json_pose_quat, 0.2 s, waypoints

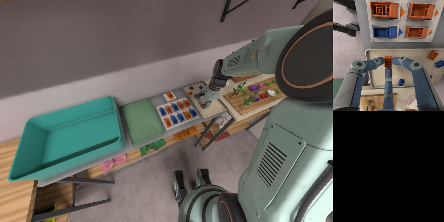R 445 -43 61, 5 5 -100, 98 -17 4, 20, tips 0 -19 146, 16 9 145, -15 9 145. Camera 50 206 592, 56 -3 -83, -6 -100 0
{"arm": {"position": [0.445, -0.043, 0.061], "rotation": [0.002, -0.764, -0.644, -0.036], "gripper": 0.020, "thumb": [0.000, -0.019, 0.146], "index": [0.016, 0.009, 0.145], "middle": [-0.015, 0.009, 0.145]}}

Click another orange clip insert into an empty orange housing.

{"arm": {"position": [0.451, -0.011, 0.062], "rotation": [-0.007, -0.623, -0.780, -0.055], "gripper": 0.006, "thumb": [0.000, -0.016, 0.146], "index": [0.014, 0.008, 0.144], "middle": [-0.013, 0.008, 0.144]}}
